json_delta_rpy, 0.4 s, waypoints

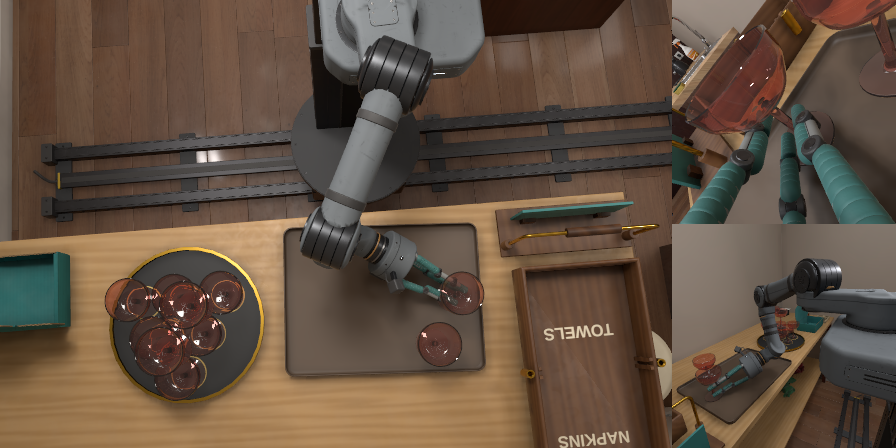R 561 146 891, 49 81 -32, 86 -51 0, 26. Base. Camera 617 -128 2253, -17 2 -99, 8 100 1

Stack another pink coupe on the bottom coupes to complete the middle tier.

{"arm": {"position": {"x": 0.0, "y": -0.6, "z": 0.2}, "grip": 0.00}, "base": {"forward": 0.0, "left": 0.2, "turn_left": 0.0}}
